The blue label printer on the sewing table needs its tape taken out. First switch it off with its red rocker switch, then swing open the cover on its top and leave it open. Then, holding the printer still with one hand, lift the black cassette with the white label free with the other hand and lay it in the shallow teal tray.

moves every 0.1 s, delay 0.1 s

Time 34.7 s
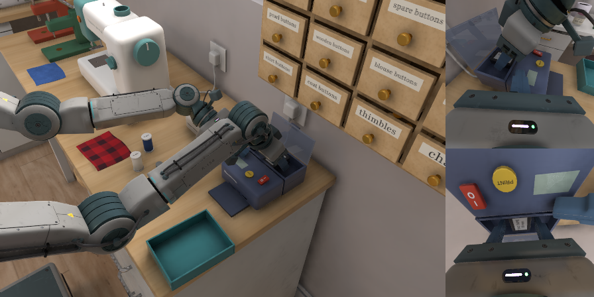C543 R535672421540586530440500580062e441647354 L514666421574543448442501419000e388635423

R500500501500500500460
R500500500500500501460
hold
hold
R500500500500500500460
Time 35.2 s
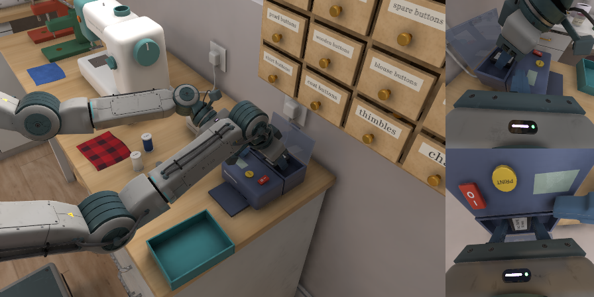C543 R535672421540587530440500580045e441647354 L514666421574543448442501419000e388635423

R500500500500500500490
R500500500500500500490
R500500500500500500490
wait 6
R500501501
hold
hold
L498508500
hold
hold
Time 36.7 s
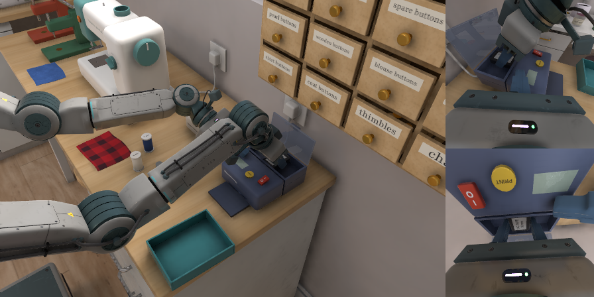C543 R535672421540587530440500580044e441647354 L514666421574543448442501419000e388635423

L498511500
L497514500
R501498501 L497516500
R501495501 L497518500
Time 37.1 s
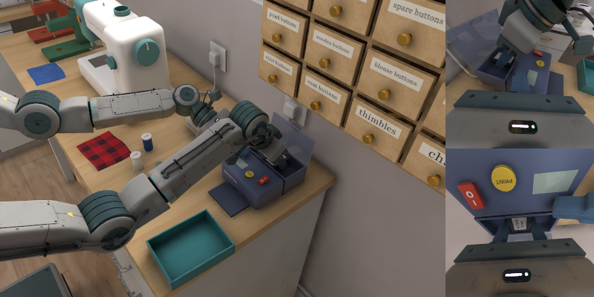C543 R535672421540587530440500580044e441647354 L515666421574542448442501419000e388634423

R501492501 L497519500
R501489501
R500485501
R500482501 L495519498501500504500
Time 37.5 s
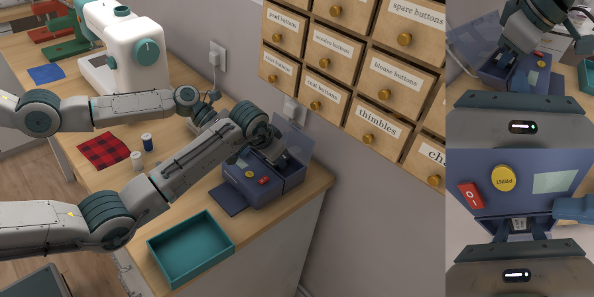C543 R535672421540587530440500580044e441647354 L515666421575541448442502418000e388633424

R501477501
R501472501
R501469501
R501469501
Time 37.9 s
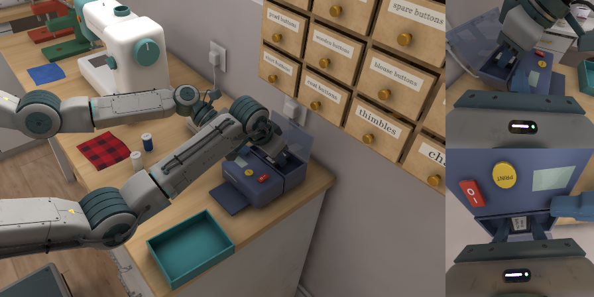C543 R535669421539588528440502580045e441645355 L515665422575540448442502418000e388634424

L494524497
R498475499
R498506499499500502466
R502511500
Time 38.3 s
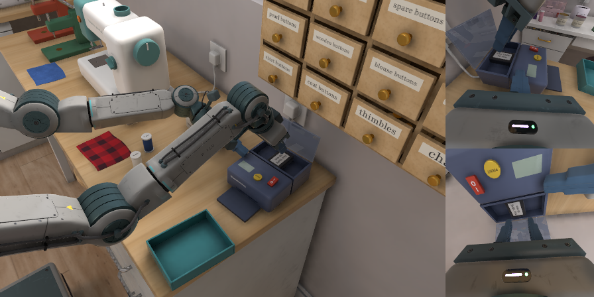C543 R534659421541586531440500580034e443643356 L514666421575541448442502418000e388634424

hold
hold
R501503500
R502501501 L501501500500500500500
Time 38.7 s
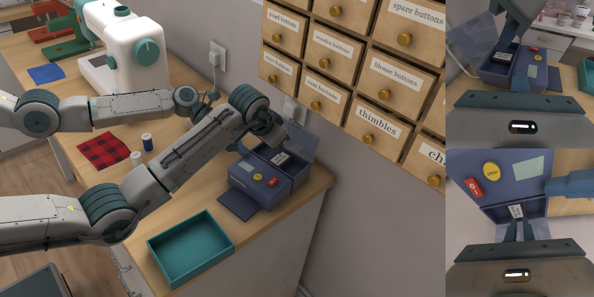C543 R534662421540587530440500580002e443643356 L515666421575540448442502418000e388634424

R502501501
hold
hold
hold
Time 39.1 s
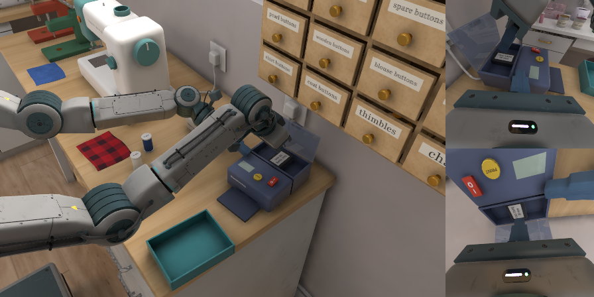C543 R536663422539587530440500580000e443643356 L516666421575539447442502418000e388634424

R498499498500498500540 L495498499
R499501498500496500540 L495494501
R500502497499495501540 L491493501500500501500
R499501497499494501540 L487493501500499501500
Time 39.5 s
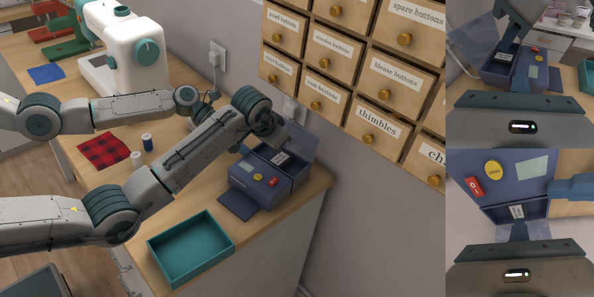C543 R535663421539587531438500578000e443643355 L515666422575540448442501418000e387635423

R498500496499494501540 L483496501499498500500
R498501496499494501539 L482498502499498500500
R499503497499494501500 L483500502
R500506498499495501500 L486500502499499500500
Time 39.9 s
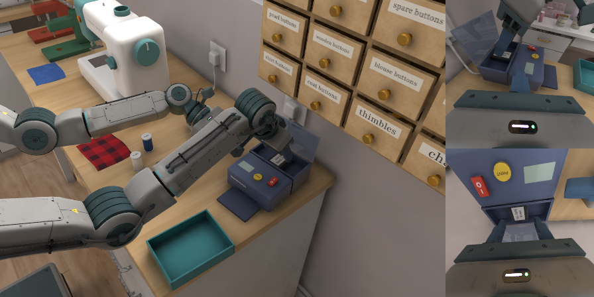C543 R535663420535588532432500574062e444643354 L510665422576541449444500417000e383644420

R501509500498497502500 L490500501
R501512502498499502500
R501514503497500502500 L497498500500500500500
R501515503497500502500
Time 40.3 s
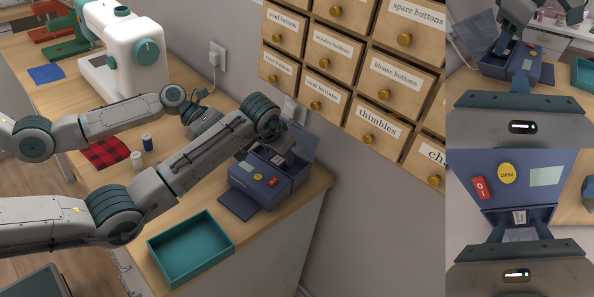C543 R536667420532589532430500571062e445641354 L507665422576540449445500417000e381649418

R501514502498500502500
R501511502498500502500
R500507501
hold
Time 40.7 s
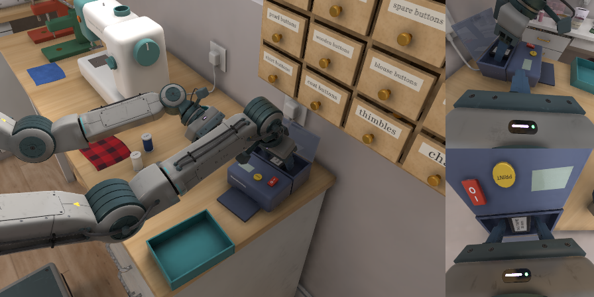C543 R537672421529591529430500571062e446639355 L507665422576540449445500417000e381649418

hold
R498498500500500500460
R498498500500500500460
R498498500500500500460
R499498500500500500460
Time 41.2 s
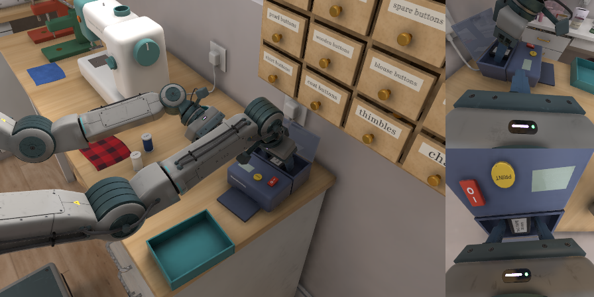C543 R537673421529591529430500571061e446638355 L507665422576540449444500417000e381649418

R499498500500500500460
R499498500500500500490
R499498500500500500490
R499498500500500500490
R498498500
R495498501500501500500
R492498502500502500500
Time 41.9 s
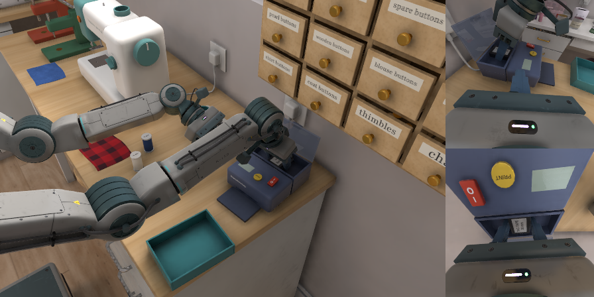C543 R537673421529591529430500571044e446638355 L507665422576540449445500417000e381648418

R488498503500504500500
R486498504500505500500 L498498500
R485498504500505500500
R485498504500505500500
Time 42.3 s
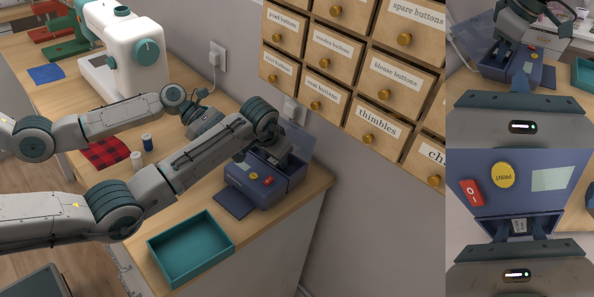C543 R534673422530591528432500574044e444641356 L507665422576540449444500417000e381649418

R485498503500505500500
R485498504500505500500
R486498504500504500500
R487498504500503500500
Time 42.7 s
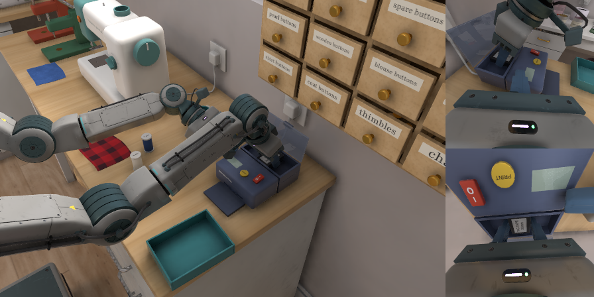C543 R530673423532591526437500578044e441645357 L507665422576540449444500417000e381648418

R491498502500502500500
hold
hold
hold
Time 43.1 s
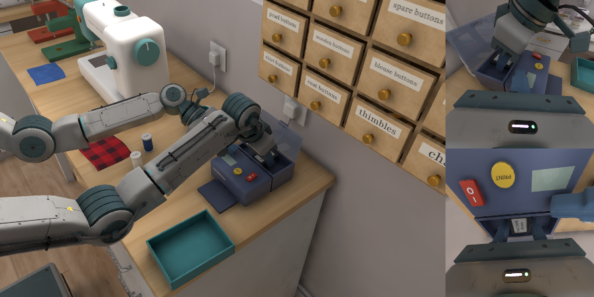C543 R527673424533591525440500580044e438647358 L507665422576540449445500417000e381648418

hold
L502498498
L505498496
L509498494500500499500
L510499494
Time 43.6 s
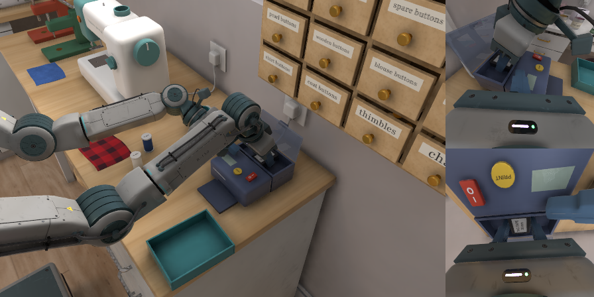C543 R527673424533591525440500580044e438647358 L509665422576540449444500417000e381647418

L508501495499500499500
L505502496
L501506498500500500500
L500507499
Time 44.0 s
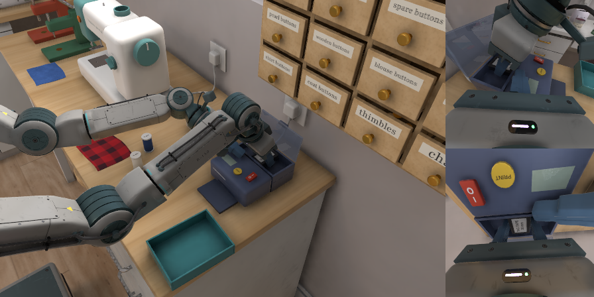C543 R527673424533591525440500580044e438647358 L512666420576539449444500417000e384643419

L499510500501500501500
R498497500 L498514500502500502500
R499496500 L497518500502500503500
R499494501 L497521500
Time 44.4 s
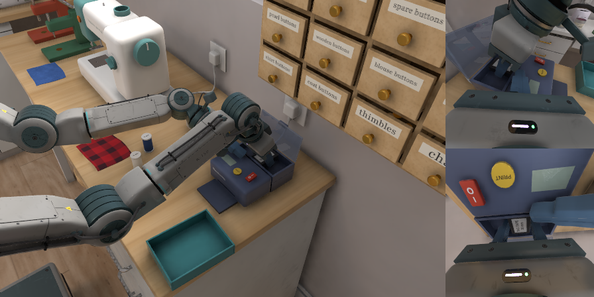C543 R527673424533591525440500580044e439646358 L513666420577539449444501417000e384642419

R499492501 L497524500501500504500
R499490501 L497526500501500505500
R499488501 L496526500
R499486501 L495526500502500506500
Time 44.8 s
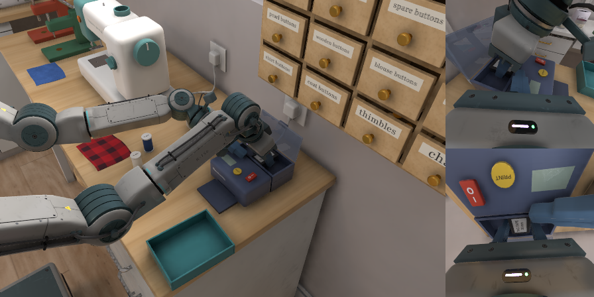C543 R527673424533591524440500580044e439646358 L513666420577538449445502417000e385641420

hold
hold
hold
R499484501 L494528498
R499483501 L494530498502500507500
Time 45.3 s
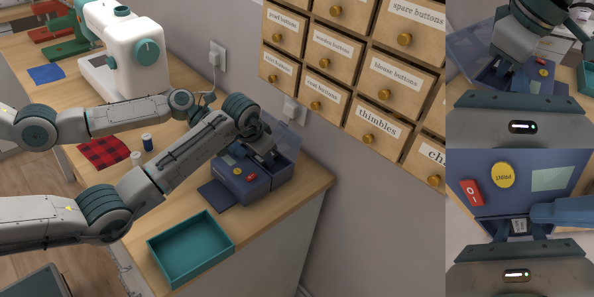C543 R527673424533591524440500580044e439646358 L513666420578538449445502417000e385641420

R499481501 L493532498
R500480501 L493533499
R500479501 L493534499
R500477501 L493535499503500508500
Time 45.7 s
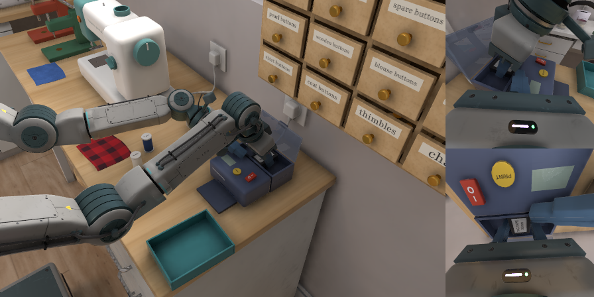C543 R527673423532592524440500580044e439646358 L513666420578537449445502417000e384642420

R500476501
R500474502
R500473502
R500472502
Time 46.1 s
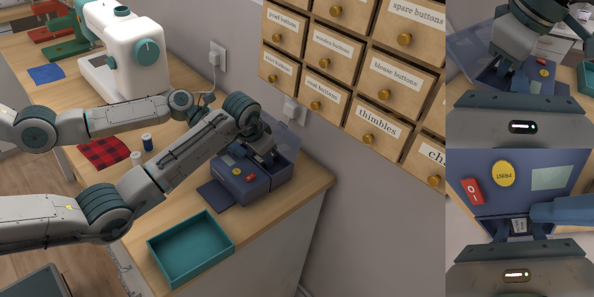C543 R526673423531592523440500580044e439646358 L513666420578537450445502417000e384642419

R500471502
hold
hold
L492536498
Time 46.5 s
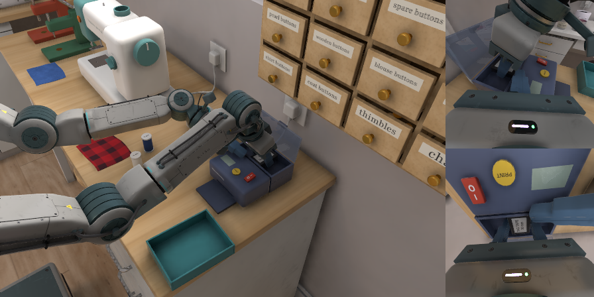C543 R526673423531592523440500580044e439645358 L513666420578537450445502417000e384642419

hold
hold
R502472503 L493537498
R502471503 L493539498
R502469504 L493540498
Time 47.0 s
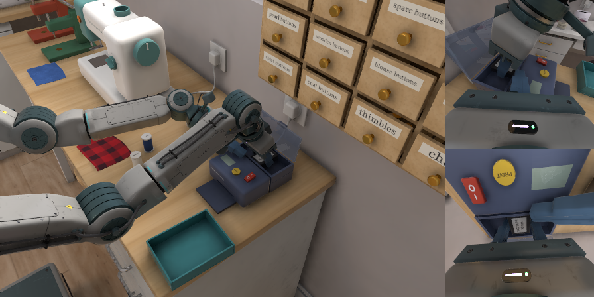C543 R526673423531592522440500580044e439645358 L513666420578537449445502417000e384643419

R503468504 L493541498
R500500500500500500500 L499499500500500500510
L499499501500500500505
hold
